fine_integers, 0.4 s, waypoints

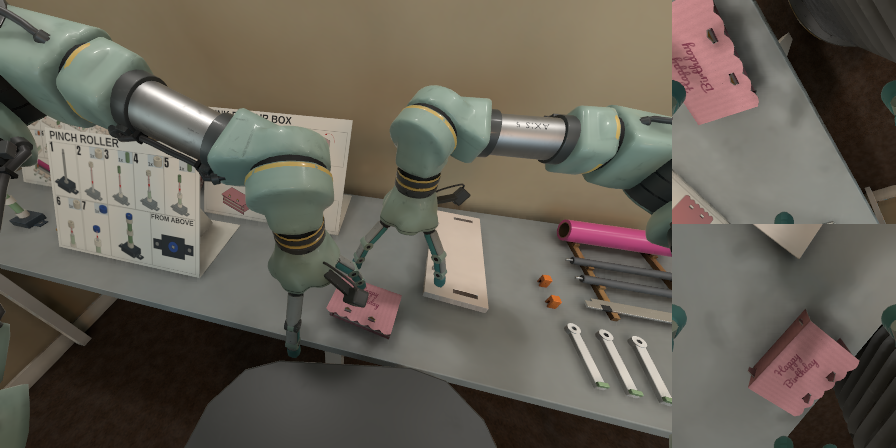R 436 -96 147, 0 0 -100, -98 20 0, 142, tips 0 -82 147, 71 41 147, -71 40 146. L 339 55 146, 8 -1 -100, -98 19 -8, 142, tips 0 82 147, 71 -41 146, -71 -41 146. Base. Head 3 42. Camera 109 4 514, 74 4 -67, 5 -100 0
43566,-9612,14659,-19890,24316,-65,14210,0,-8198,14684,7097,4092,14653,-7089,4049,14637,33923,5491,14575,-19594,23839,-986,14210,0,8190,14672,7147,-4091,14641,-7059,-4060,14633,0,0,0,506,7338

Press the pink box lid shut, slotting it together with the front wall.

done
